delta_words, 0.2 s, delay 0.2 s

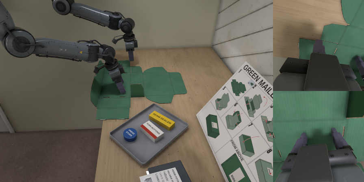R -95 617 887, 29 96 5, 16 0 -99, 80. L -47 585 1131, 6 100 0, 4 0 -100, 0. Base. Camera 1455, -2 59 80, 100 3 0

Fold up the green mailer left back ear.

R left 5 down 11 ccw 1 close 1 L right 7 down 13 away 10 tipaway 0 open 1 B500500500
